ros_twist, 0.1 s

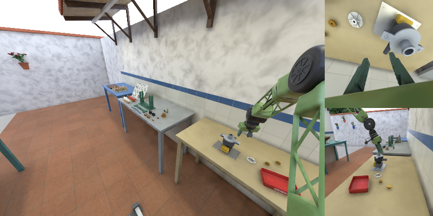R 926 107 177, 35 4 -94, -35 93 -8, 52. Base. Camera 15 247 740, 74 51 -43, 57 -82 0

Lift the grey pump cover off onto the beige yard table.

twist: {linear: {x: -0.036, y: 0.200, z: 0.043}, angular: {x: 0.30, y: -0.21, z: -0.33}}
gripper: {position: 0.052}
cmd_vel: {linear: {x: 0.000, y: 0.000}, angular: {z: 0.00}}
